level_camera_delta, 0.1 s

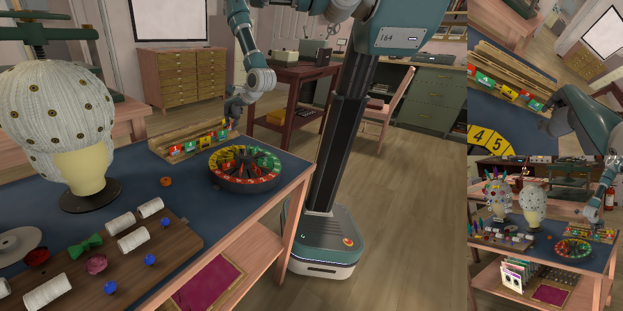R 2 320 788, -7 100 7, -59 -9 80, 7, tips 15 31 125, 16 62 126, 7 44 71, -10 42 64, -22 40 58. Base. Camera 414, 2 50 87, 100 -4 0

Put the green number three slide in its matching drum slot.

R477509530501506500499t500500500i500501499m500500501r500499501l501500502 B500500500
